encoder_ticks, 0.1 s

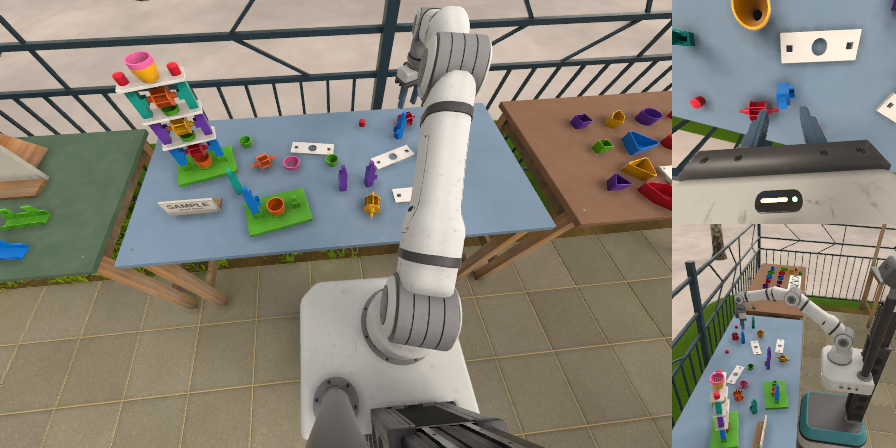R joints 13 54 55 0 71 -38, 751 -157 154, 0 0 -100, -42 91 0, 42. Torso joints 410. Base. Camera -11 145 704, 49 -4 -87, -8 -100 0
2194,2665,2673,2051,2854,1616,42,410,0,0,2048

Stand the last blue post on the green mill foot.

2192,2670,2678,2045,2843,1614,42,410,0,0,2048
